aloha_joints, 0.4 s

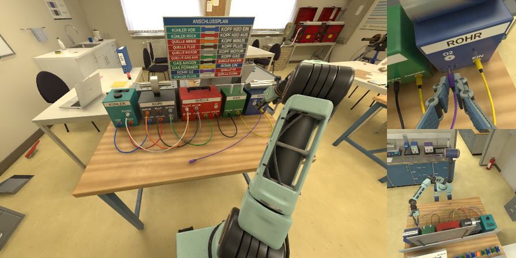R joints 40 40 -2 69 32 48 -58, 642 -395 119, 57 0 -82, 0 -100 0, 13. Torso joints 252. Base. Head -9 41. Camera 3 123 547, 74 -11 -66, -15 -99 0
[0.698, 0.697, -0.034, 1.207, 0.562, 0.832, -1.015, 0.09, 0.252, 0.000, 0.000, 0.000, -0.151, 0.720]

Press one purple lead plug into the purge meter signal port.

[0.689, 0.756, -0.040, 1.103, 0.549, 0.873, -0.988, 0.00, 0.252, 0.000, 0.000, 0.000, -0.148, 0.720]
